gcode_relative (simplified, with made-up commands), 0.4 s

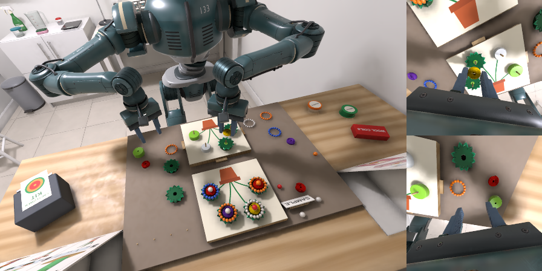R 386 -217 97, 0 1 -100, 42 -91 -1, 52. L 455 37 106, 0 0 -100, -61 -79 0, 30. Base. Camera 875 -102 568, -67 9 -74, 23 97 -9

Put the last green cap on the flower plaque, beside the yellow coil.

T1 G91 G1 X0.7 Y-58.8 Z-25.2 A-0.2 B0.3 C-0.5 S51.7
T2 G91 G1 X-1.1 Y-1.5 Z-0.2 A0.1 B-0.1 C0.1 S22.0
